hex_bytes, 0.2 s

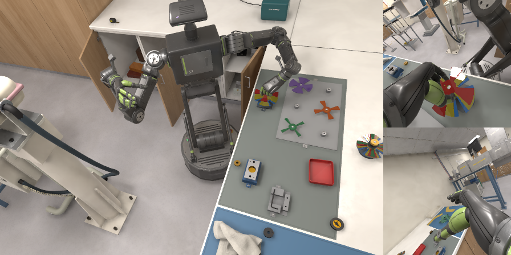R -342 777 794, 94 22 -27, -19 -33 -92, 96, tips 15 -12 123, 21 106 124, 4 106 125, -13 107 122, -28 104 102. L 259 1189 1105, -10 97 23, 91 0 41, 25, tips 15 -19 124, 15 -73 125, 6 -44 64, -10 -43 56, -22 -41 51. Base. Camera 1280, -12 79 60, 99 15 0

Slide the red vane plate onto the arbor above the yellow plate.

8008008008008008000008008008008008008008008008008008008008008008007FE7FC82B800800800E55800800800800800800800800800800800800800800800800800800
